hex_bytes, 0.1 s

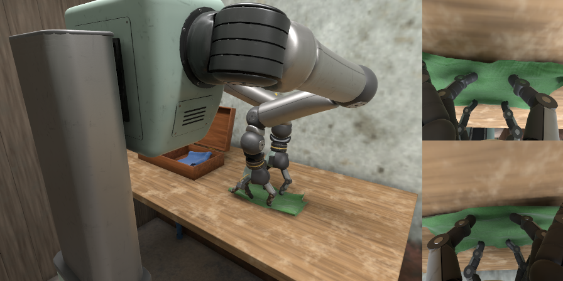R 163 502 828, 16 97 17, -75 1 66, 56, tips 0 -38 145, 23 103 129, 0 36 146, -23 102 129. L 225 502 898, -12 98 -17, 75 -2 -66, 50, tips 0 36 144, 23 -101 131, 0 -32 145, -23 -100 131. Base. Camera 520, -1 32 95, 100 2 0

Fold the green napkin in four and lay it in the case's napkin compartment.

800800800800800800B4980082D7F68007DD8168007BE7EB8007E8812800800800800800800C378007EC7FC80080F80F80080F7FE800818817800800800
